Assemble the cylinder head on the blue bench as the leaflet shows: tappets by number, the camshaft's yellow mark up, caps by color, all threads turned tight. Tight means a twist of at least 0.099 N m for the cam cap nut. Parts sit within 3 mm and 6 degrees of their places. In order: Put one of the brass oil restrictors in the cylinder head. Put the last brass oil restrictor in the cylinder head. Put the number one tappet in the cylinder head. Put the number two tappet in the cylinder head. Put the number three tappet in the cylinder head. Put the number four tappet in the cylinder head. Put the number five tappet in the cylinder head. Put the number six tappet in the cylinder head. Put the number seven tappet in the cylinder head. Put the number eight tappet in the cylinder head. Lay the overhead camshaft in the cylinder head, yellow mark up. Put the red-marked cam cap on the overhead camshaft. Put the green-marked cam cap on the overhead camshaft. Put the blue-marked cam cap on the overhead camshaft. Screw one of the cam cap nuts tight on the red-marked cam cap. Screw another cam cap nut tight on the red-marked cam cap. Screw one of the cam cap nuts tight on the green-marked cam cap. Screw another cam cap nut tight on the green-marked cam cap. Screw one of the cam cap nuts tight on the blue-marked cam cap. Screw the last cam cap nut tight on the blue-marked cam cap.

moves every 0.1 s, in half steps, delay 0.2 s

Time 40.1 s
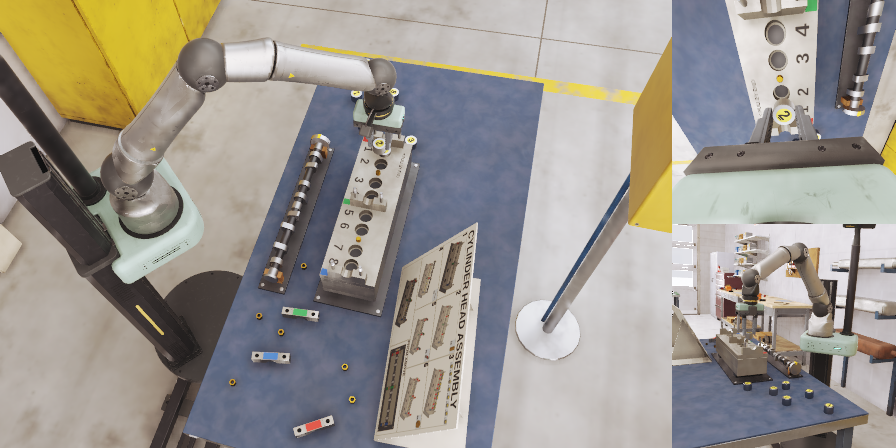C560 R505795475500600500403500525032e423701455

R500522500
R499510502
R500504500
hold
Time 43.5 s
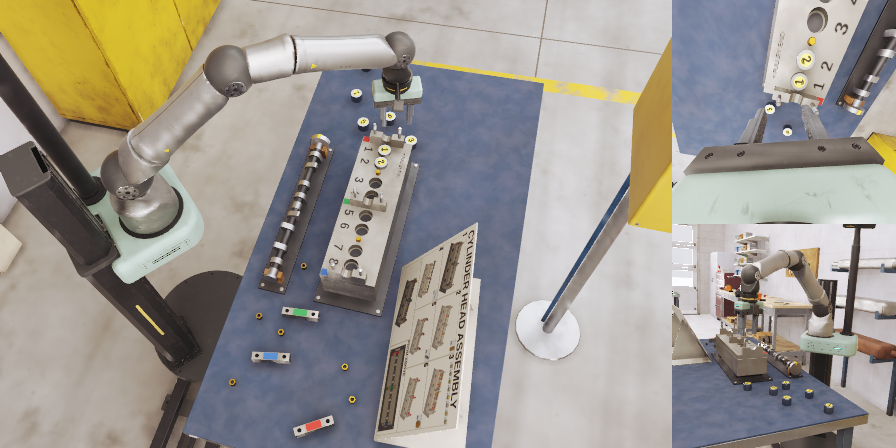C560 R518790495500600500401500487051e435716464

R533576556501482498500
R525588541501492498500
R516592526
R510588516
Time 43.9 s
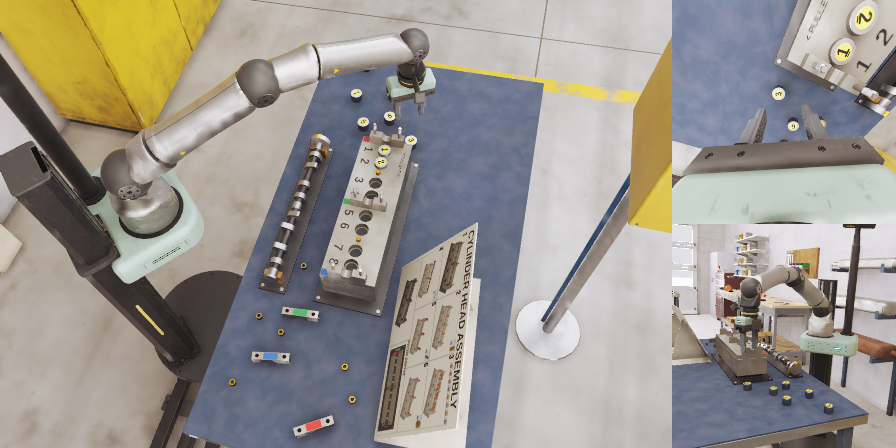C560 R526806507500600500404500474051e444735472

R504572506
R502558501
R502540501
R502524501
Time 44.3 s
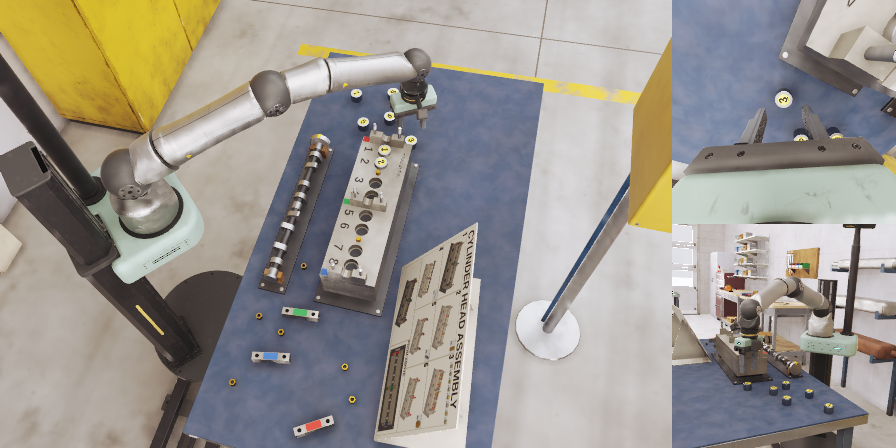C560 R527823510500600500404500473051e446743474

R500510500
hold
hold
hold
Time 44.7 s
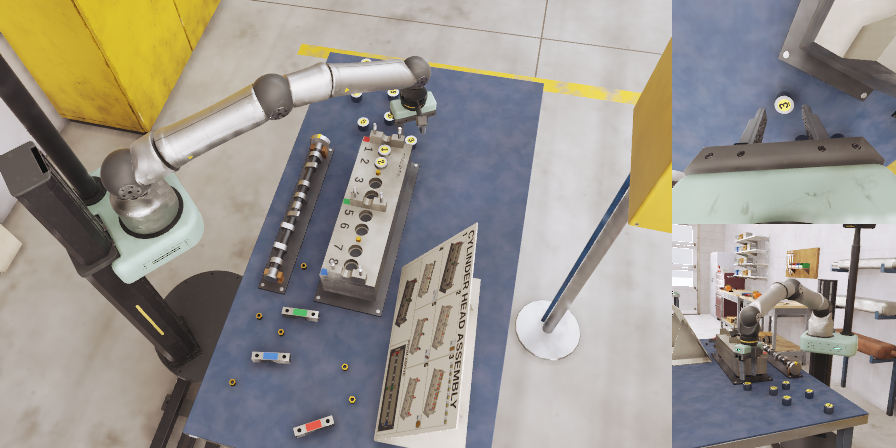C560 R527826510500600500404500474051e447745474

hold
R500522500
R498542499
R500540500
R500524500
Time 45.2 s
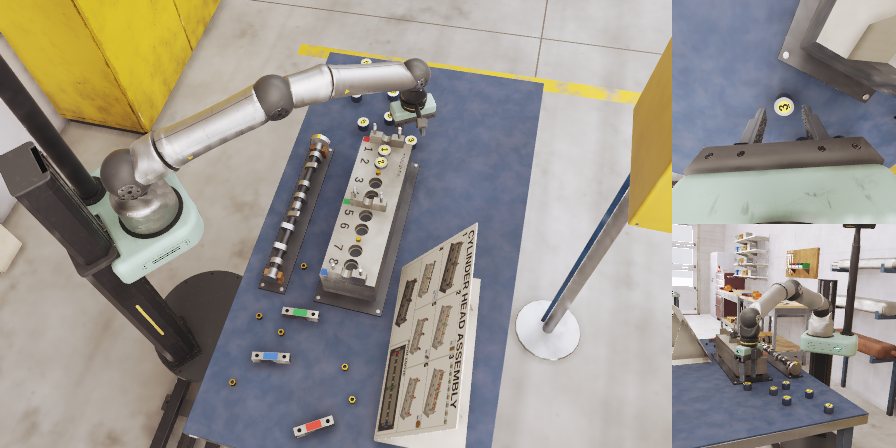C560 R527831510500600500404500474051e447747474

R500514500
hold
hold
R500498500500500500460
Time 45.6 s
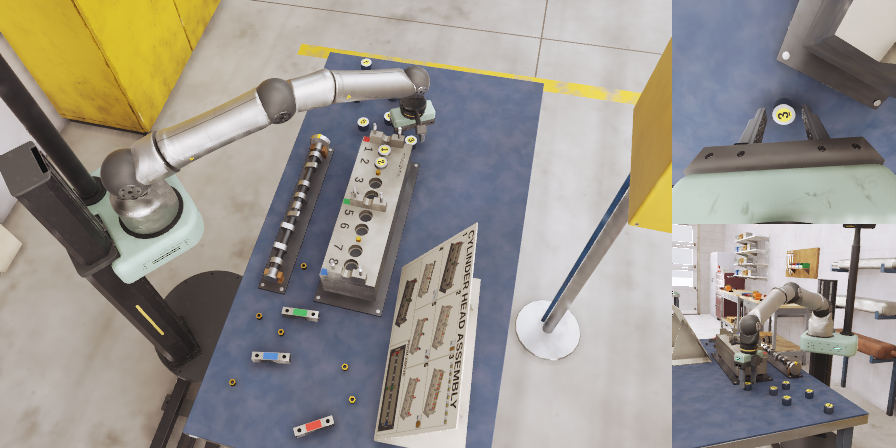C560 R527834510500600500404500474051e448749474

R500500500500500500460
R500500500500500500460
R500500500500500500490
R500500500500500500490
R500500500500500500490
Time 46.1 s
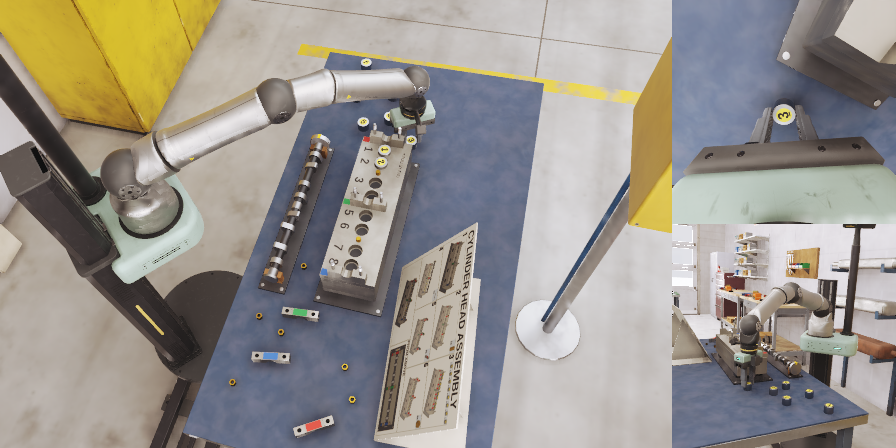C560 R527834510500600500404500474032e448749474

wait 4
R498470499500502500500
R496436498500506500500
R494408495500510500500
R491396491500514500500
R486390487500518500500
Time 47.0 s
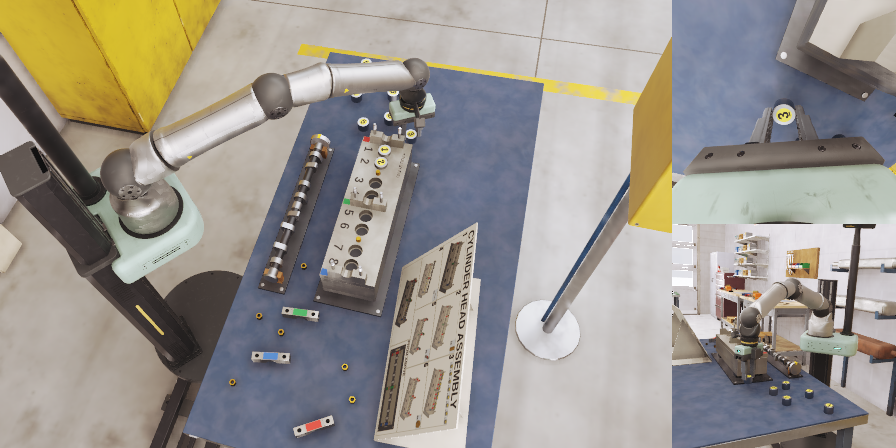C560 R526825509500600500403500477032e447744474

R485392481499520502500
R482396473499522502500
R478402463500524500500
R470414443500522500500
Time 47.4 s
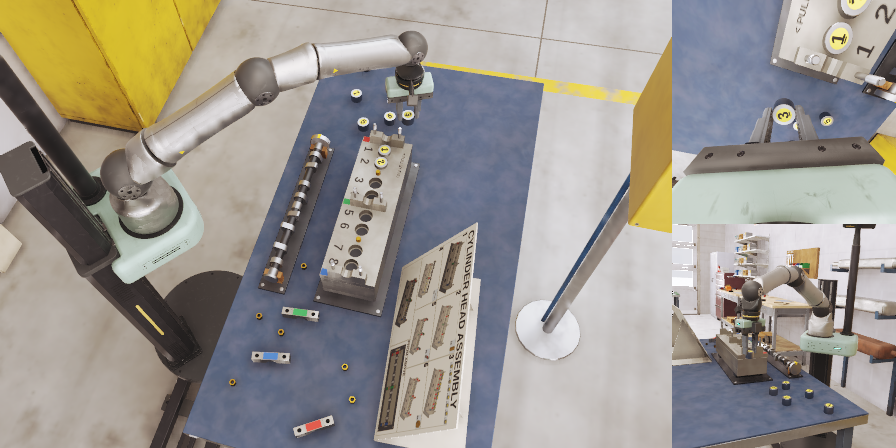C560 R523798505500600500400500493032e440727470

R464434427499520502500
R459466414499518502500
R457496406500516500500
R456518401500516500500
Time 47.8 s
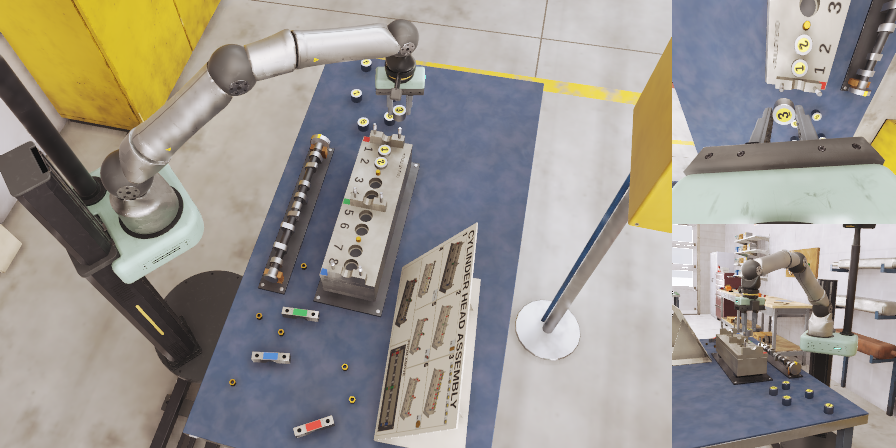C560 R515784489500600499400500509032e430710461

R458530402499516502500
R461540410499516502500
R465546421500514500500
R476550444500508500500
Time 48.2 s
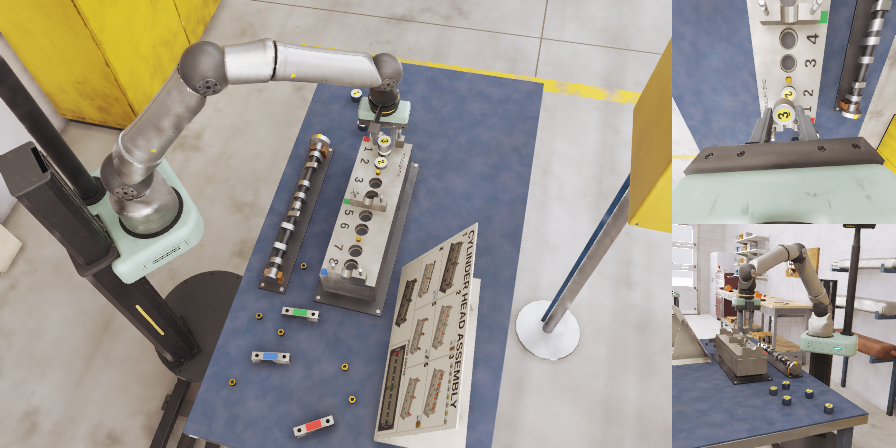C560 R506790468500600499402500521032e422700452

R487552467
R494542484
R498526495
R500512500
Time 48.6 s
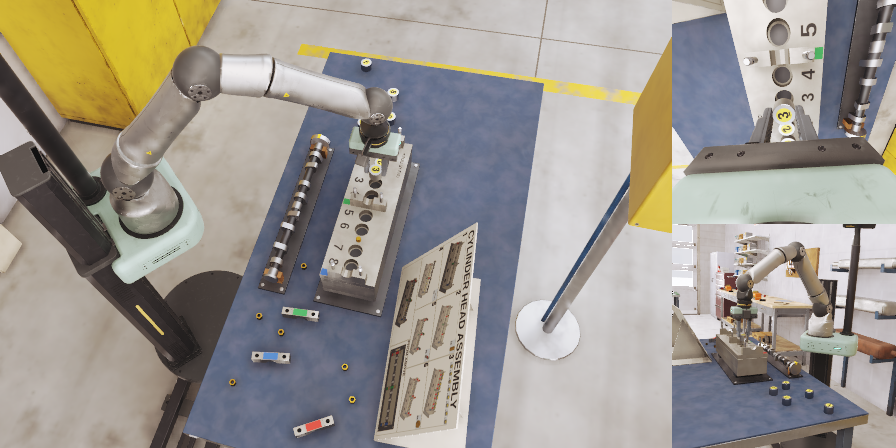C560 R502800460500600499403500525032e422700449

hold
R500500500
hold
hold
hold
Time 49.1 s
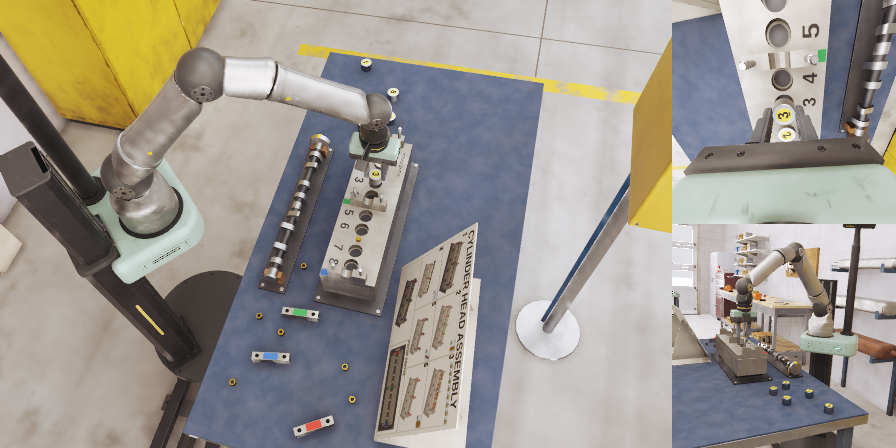C560 R502802459500600499403500525032e423701449

hold
R498508499
R498516499
R500518500
R500514500
R500516500
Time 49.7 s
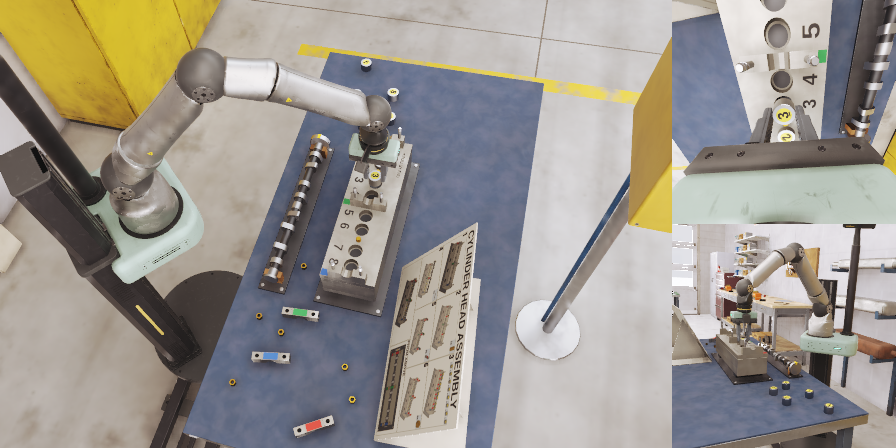C560 R502805459500600499403500525032e424702449

R500518500
R500518500
R500512500
hold
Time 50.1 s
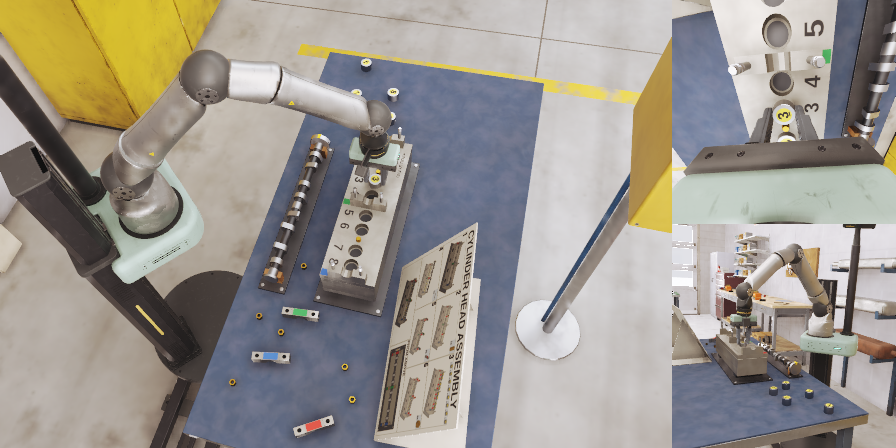C560 R502808459500600499403500525032e426703449

R500502500
hold
hold
R500502500500500500511
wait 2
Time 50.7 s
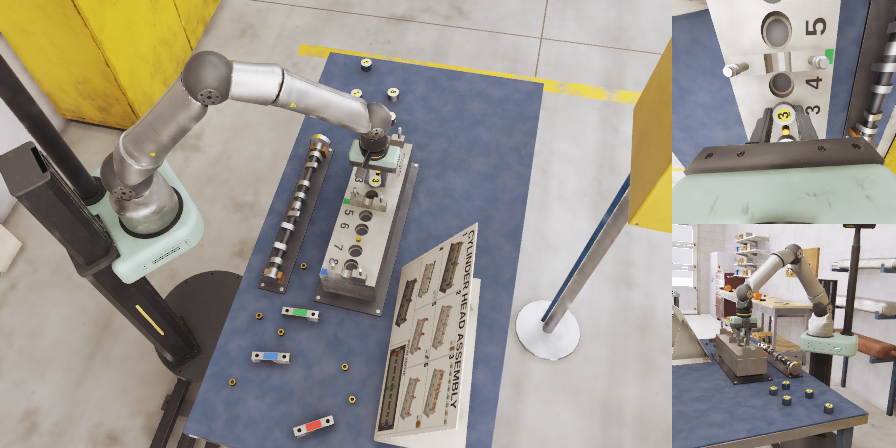C560 R502809459500600499403500525032e426703449

hold
hold
hold
R500472500500502500500
R500440504501504498500
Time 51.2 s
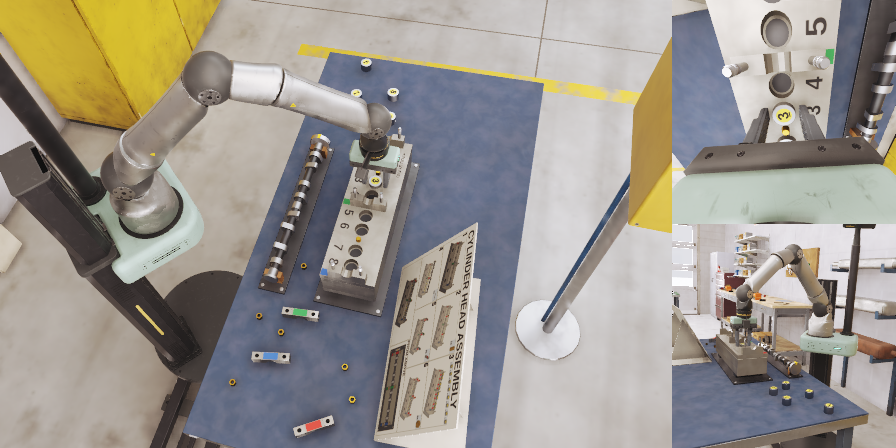C560 R502810459500600499403500525043e426703449

R499420521504508497500
R498416541505512498500
R497430565505514498500
R497452585506514496509
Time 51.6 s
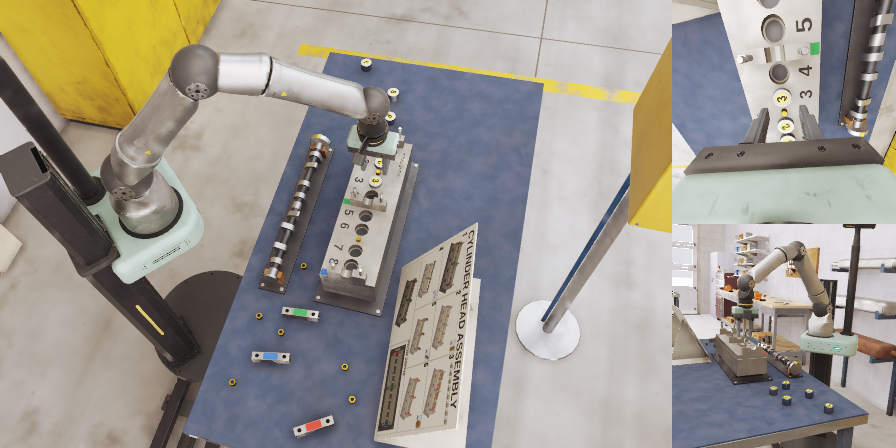C560 R502794464502600502405501531043e419698450

R497478598506514496500
R497496603506514496500
R496510605505512498500
R494518604505512498500
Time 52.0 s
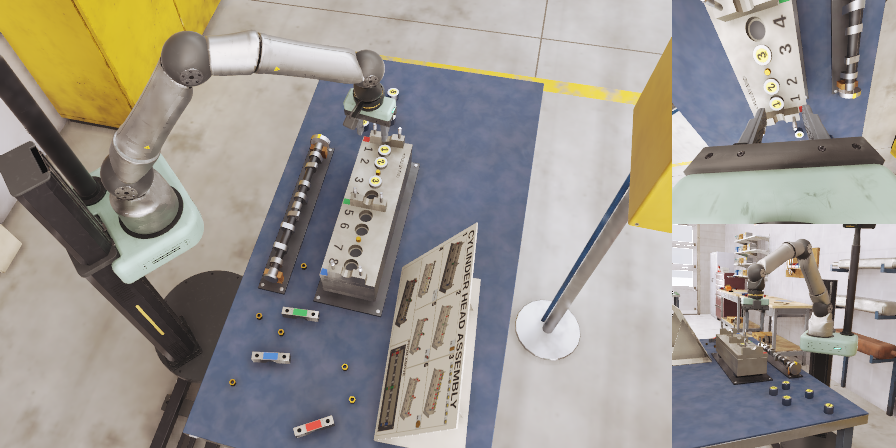C560 R501787485505600506409502541052e417697457

R495522602505510498500
R496524600504510497500
R495526602504510495500
R494526601506510496500
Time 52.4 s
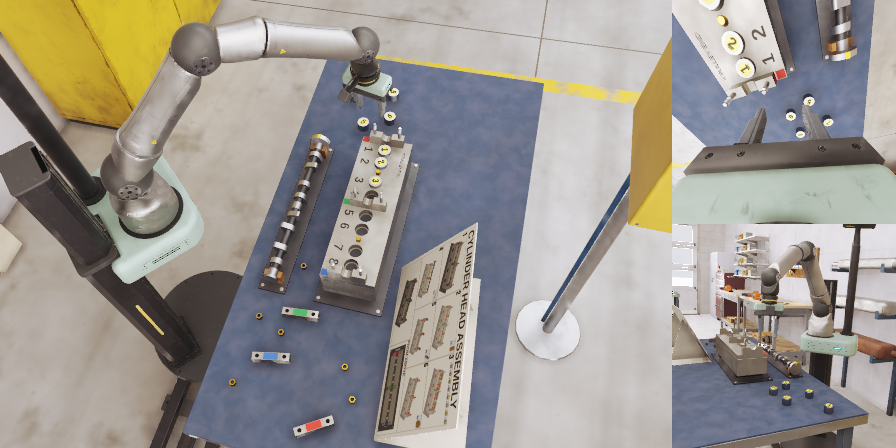C560 R500792508507599508413502549052e419701467

R496524600505510498500
R496524600504510497500
R495524602504510497500
R494524601506510496500
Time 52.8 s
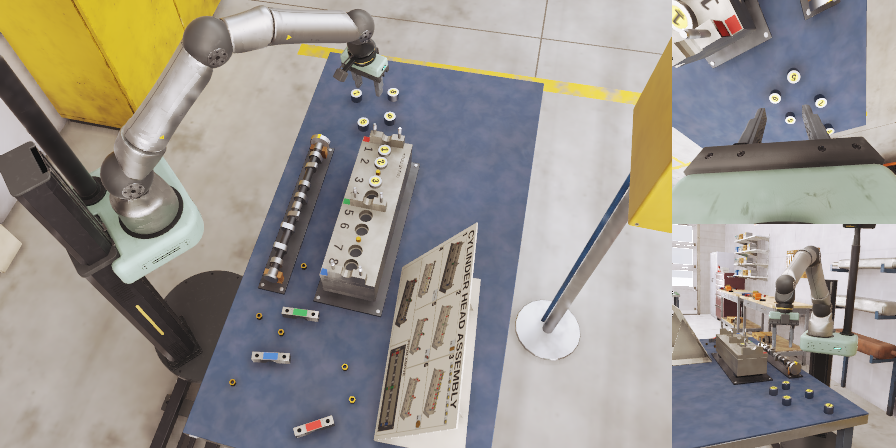C560 R499798530510599511417502555052e422707478

R495526602506510496500
R495524602505508498500
R496524600504508497500
R497526598504510495500
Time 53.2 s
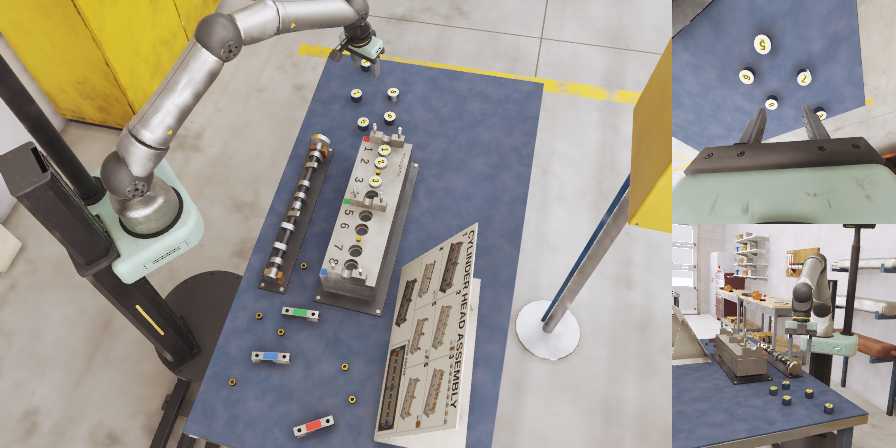C560 R498803553512598514421501561052e423718491

R494532599506512496500
R496540596506512496500
R499552581504508497500
R497560565504506497500
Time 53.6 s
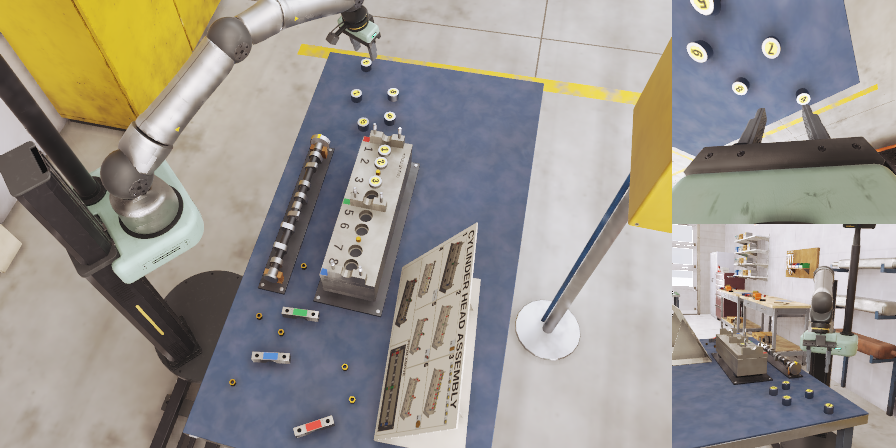C560 R497810575516597516427501568052e424733505

R497560543
R500552522
R500538509
R501524503
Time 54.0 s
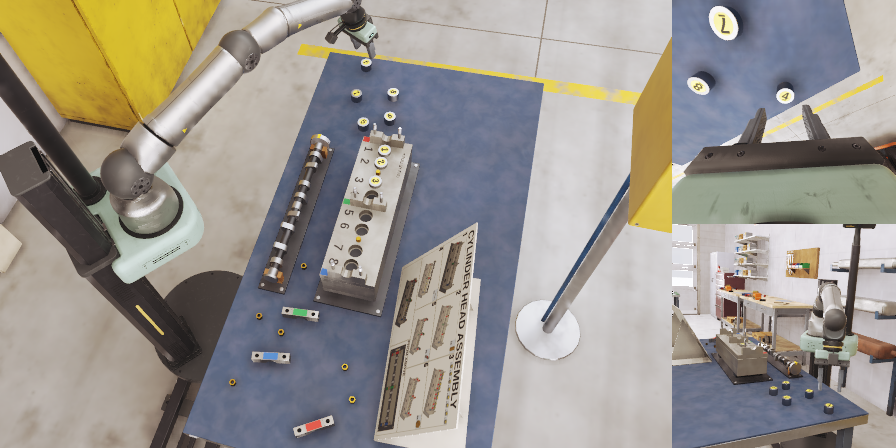C560 R496823585517597517429501570052e425749511

R500510500
hold
hold
hold
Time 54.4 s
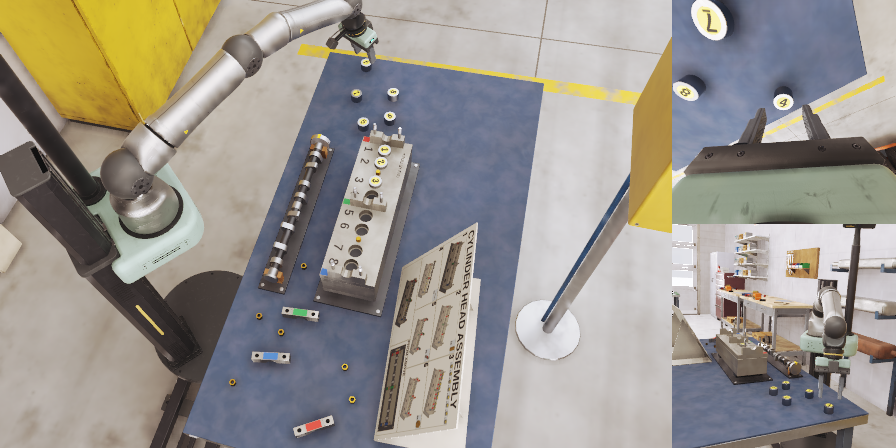C560 R496826586517597517429501570052e425751512

hold
R500522500
R503542499
R503540499
R500524500
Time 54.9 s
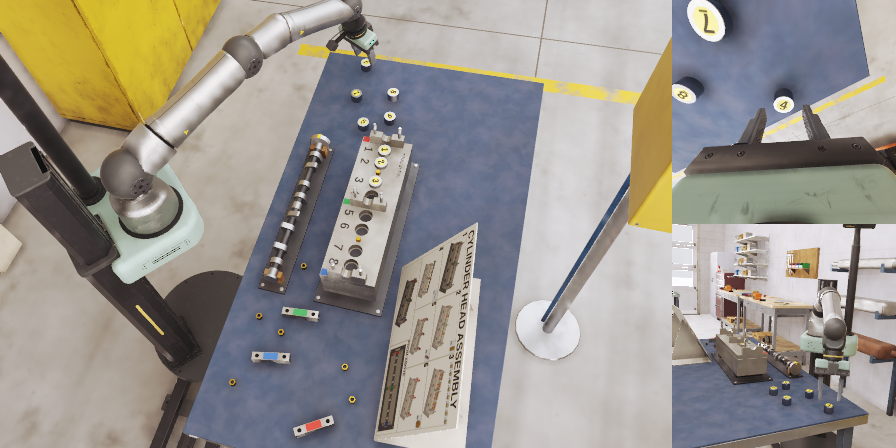C560 R496831586517597517429501570052e425753512

hold
R500504500
hold
R500500500500500500460
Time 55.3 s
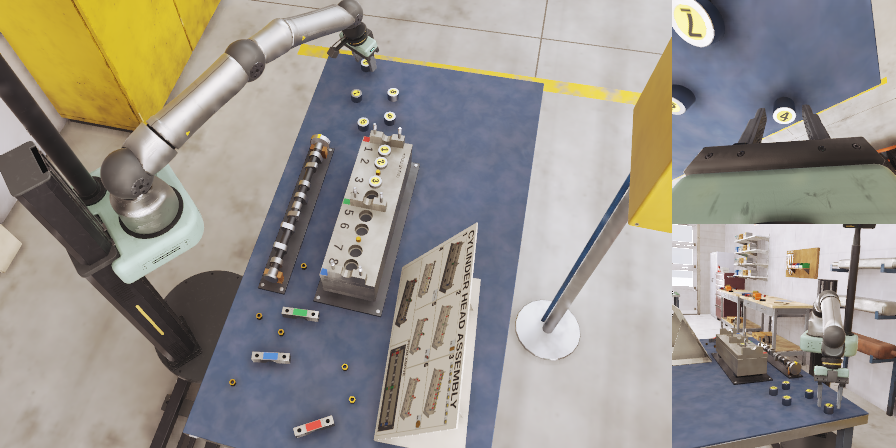C560 R497834585517597517429501570052e425755512

R500500500500500500460
R500500500500500500460
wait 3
R501470498499508502500
R500440496500520504500
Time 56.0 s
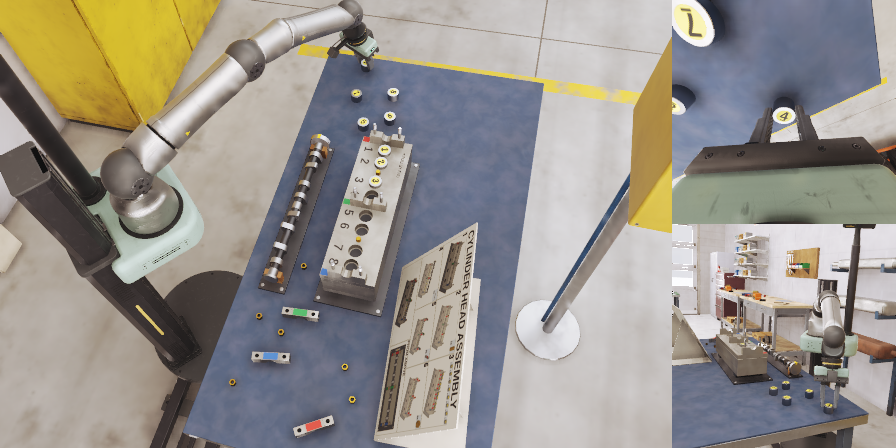C560 R497834586517597517429501570032e426755512

R498414481499534506500
R499408466500548509500
R499410446499556511500
R501420429498558513500
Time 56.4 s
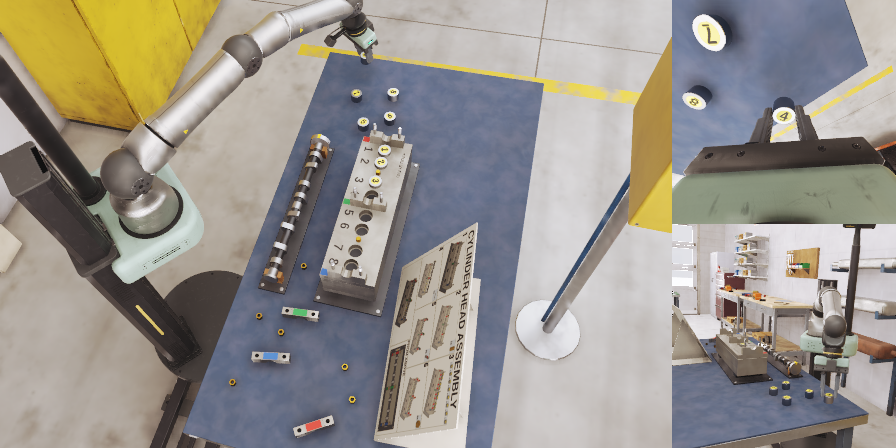C560 R497823584517598514440499580032e424749512

R501432419498560513500
R502444408498562513500
R501456401497560510500
R503464397497556507500
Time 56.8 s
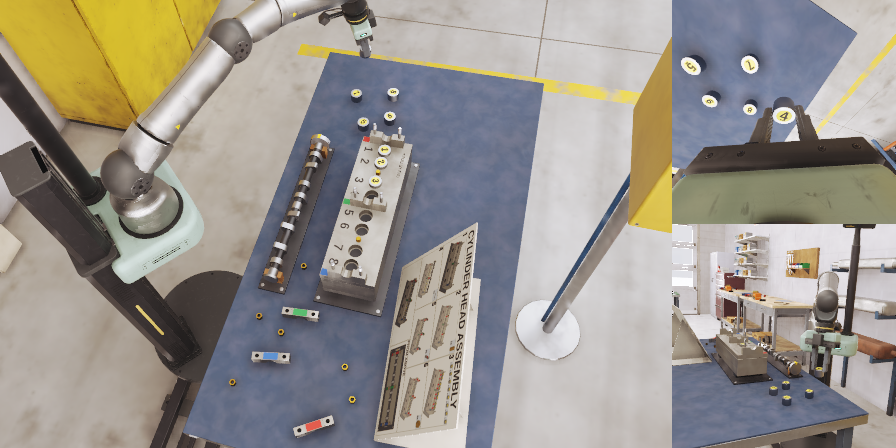C560 R497803567513599506487495599032e421728504

R504470395496552505500
R504474395496550505500e480450473
R502476394494550504500e479456474
R502476394495550502500
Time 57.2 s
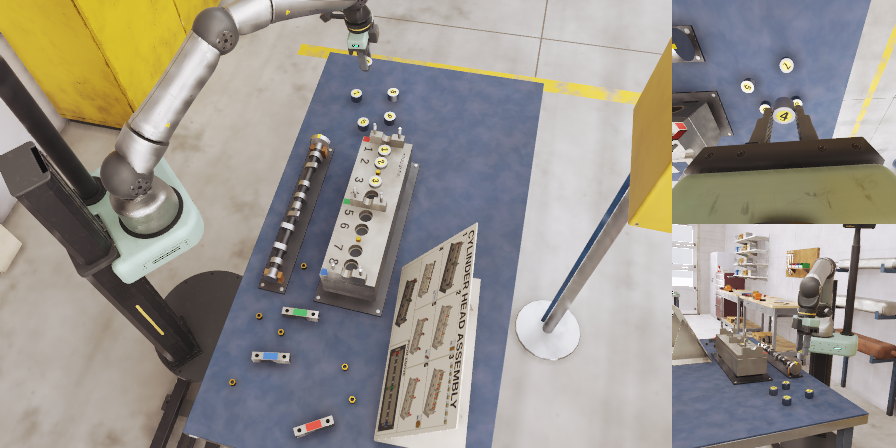C560 R497796544509600500529498596032e417715496

R503476393495550502500
R502474394494550504500
R503476397494548504500
R504476395495548502500
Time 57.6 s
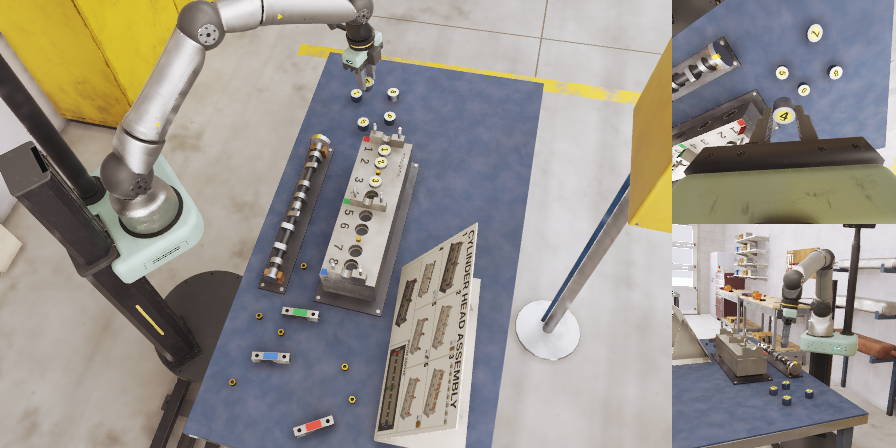C560 R498790520506600493564502577032e414707489

R504476395494548499500
R505474393493550497500
R503476393491550496500
R502478394491550496500
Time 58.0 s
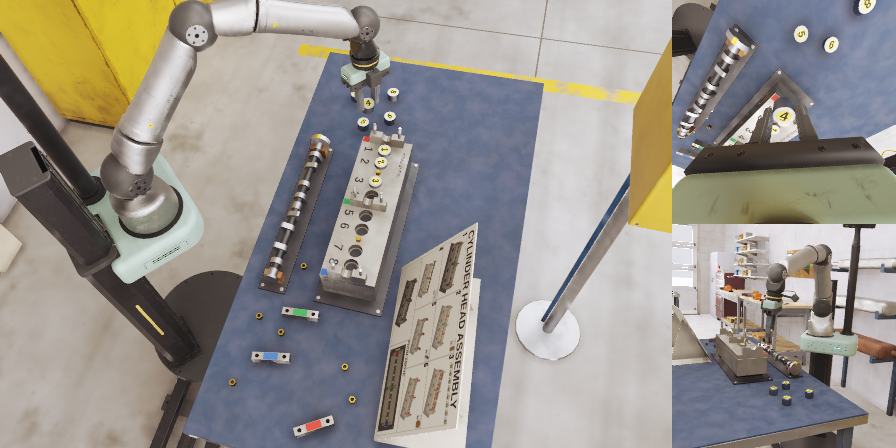C560 R498785496502599488588505548032e412702483

R502484394489556495500
R503494393489560495500
R504512395489560495500
R503532402491556496500
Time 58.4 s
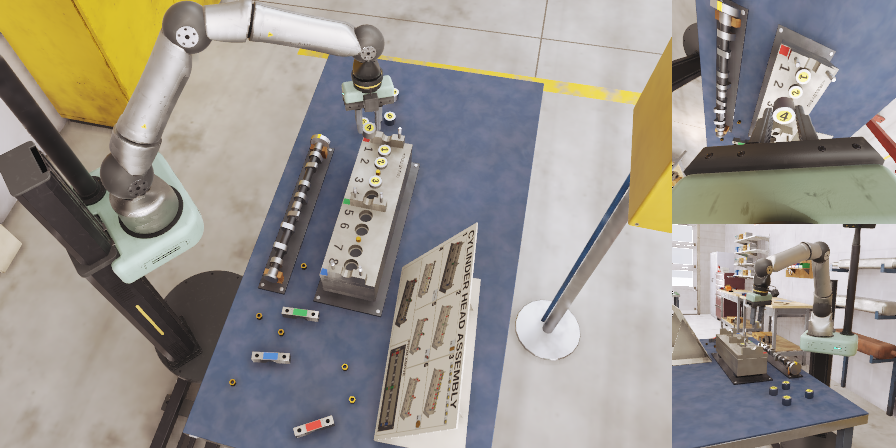C560 R499781473499598481600503507032e413700479

R504554422495534497500
R502570445
R501570470
R502558487
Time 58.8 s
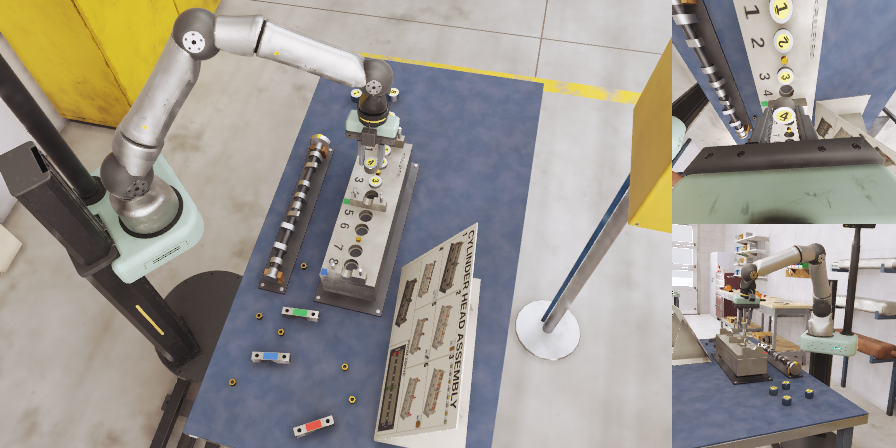C560 R500790453494597477597500474032e419704478

R500542496
R498526499
R499512502
hold
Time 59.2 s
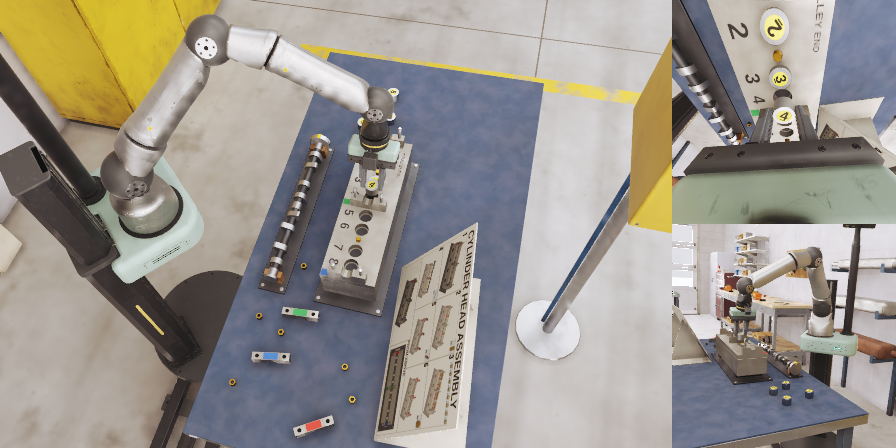C560 R500801450494597477597500475032e422707478

hold
hold
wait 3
R499508497
R499516497499500502500
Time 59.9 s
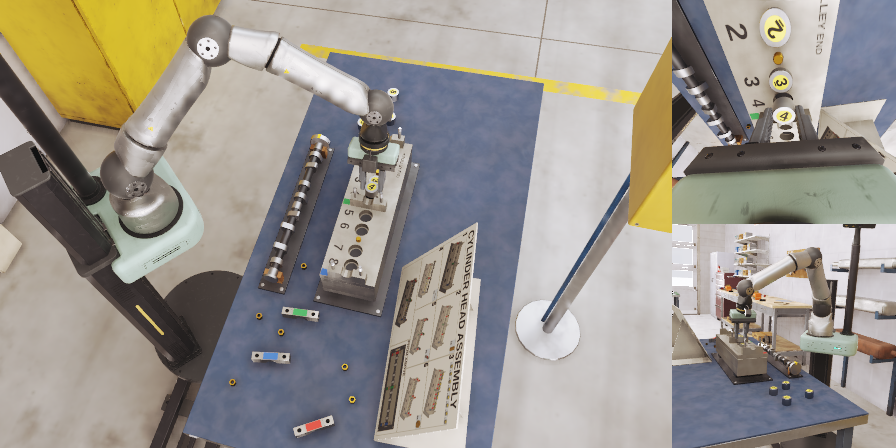C560 R500802450494597477597500475032e422707478

R498516499
R500514500
R500516500
R500520500
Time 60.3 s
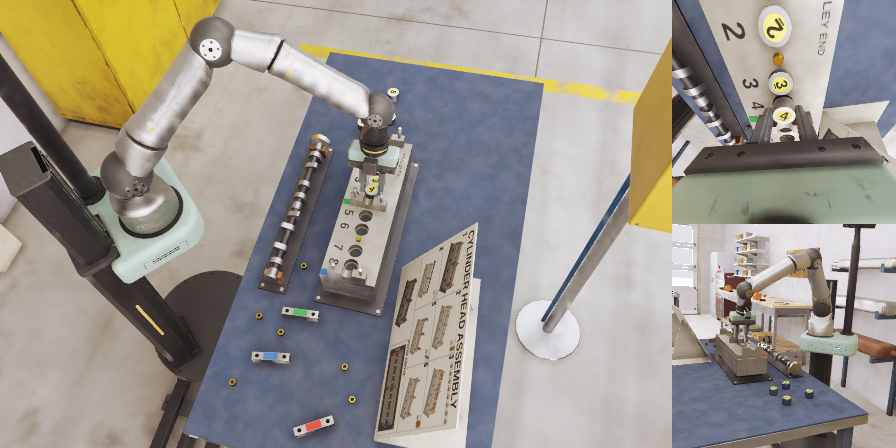C560 R499805450493597476597501475032e423709479

R500518500
R500512500
hold
hold
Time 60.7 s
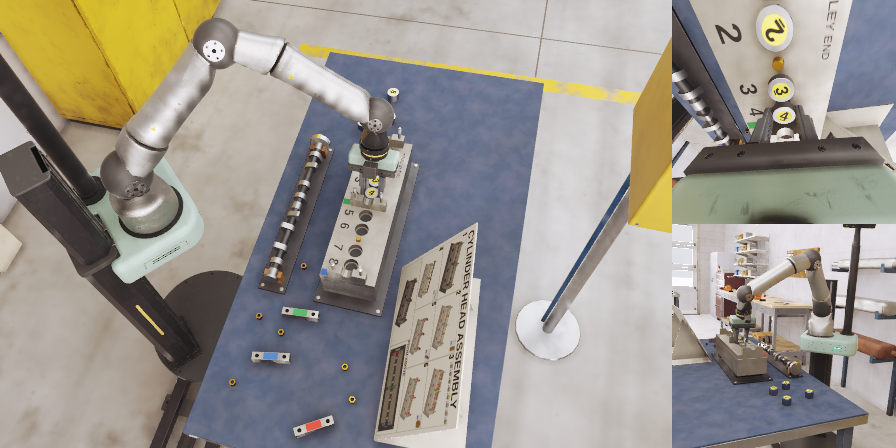C560 R499809450493597476597501475032e424710479

R500502500500500500511
hold
hold
hold
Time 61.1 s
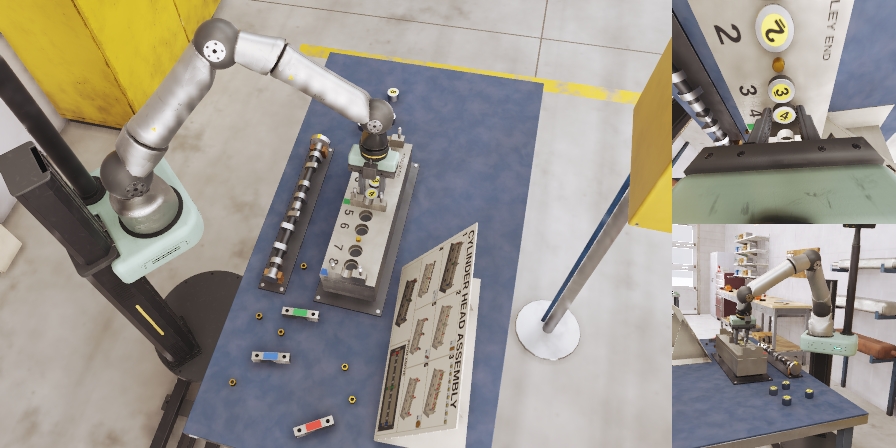C560 R499809450494597476597500475042e424710479

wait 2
R501474503
R501444512503500499500
R497428539507500499500
R495430566510500498500
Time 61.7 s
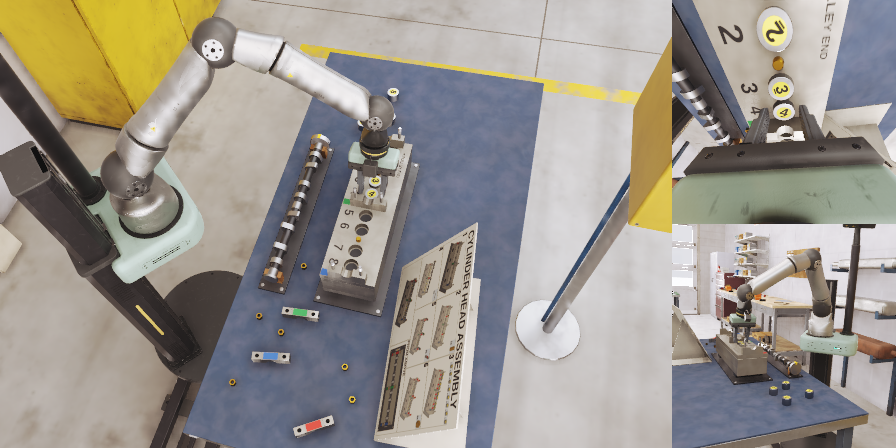C560 R500805451494597477597500475043e424709479

R492448590510500498500
R491466602510500498508
R493478607508500497500
R493486607508500497500
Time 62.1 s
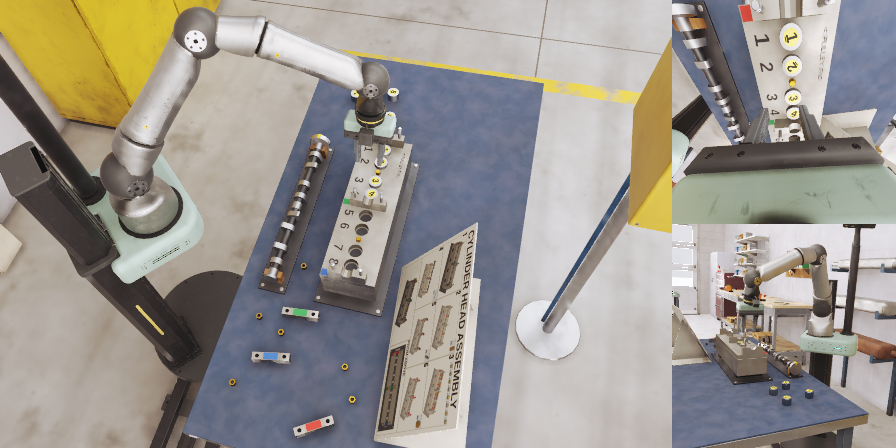C560 R498791470496599485597500475051e415703481

R492490609510500498500
R492494609510500498500
R493502607510500498500
R493514607510500498500
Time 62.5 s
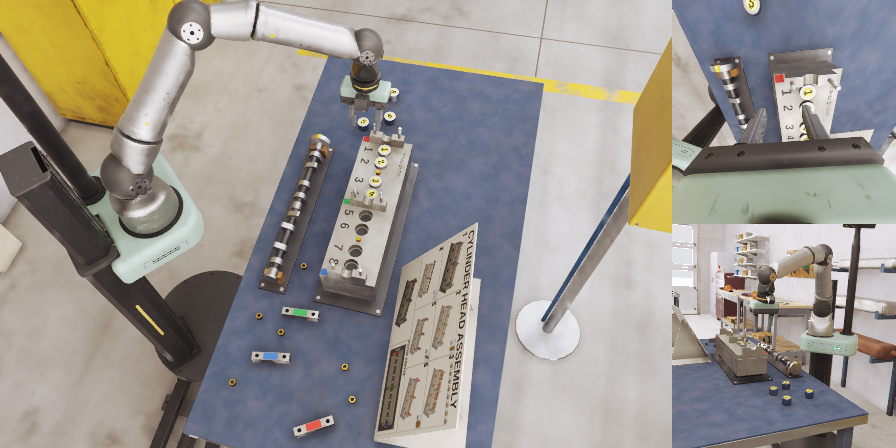C560 R496789494498600491597500475051e412704487

R494532601511500496500
R492550594511500496500
R494570577
R497586561503500499500
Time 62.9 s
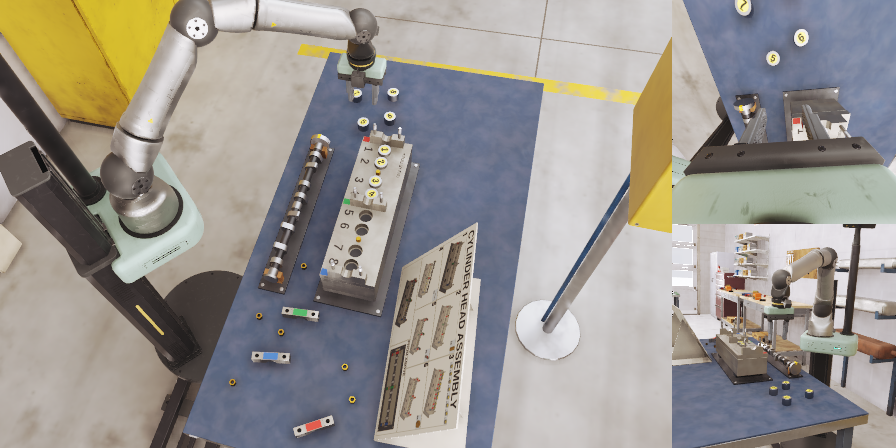C560 R495795516500600498597500475051e412709494

R498592541
R497592525
R498580513
R499564506
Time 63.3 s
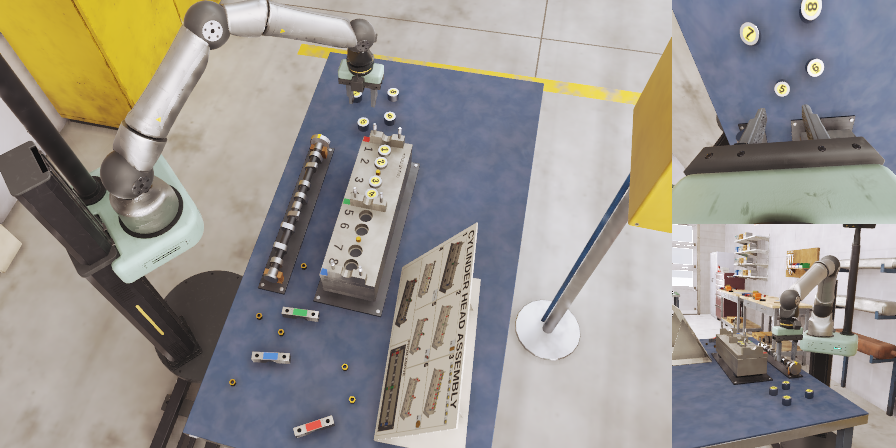C560 R494815526500600499597500475051e416719501

R500542500
R500526500
R500512500
hold
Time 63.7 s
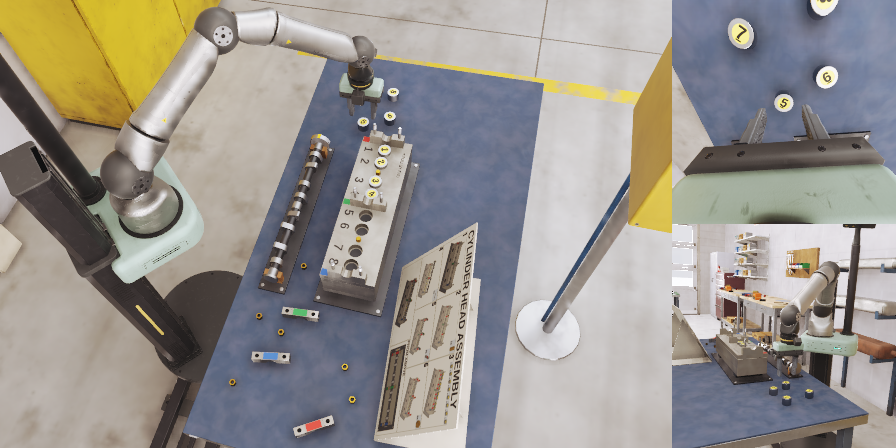C560 R494826527500600499597500475051e418724503

hold
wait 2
R500522500
R500540500
R502540501
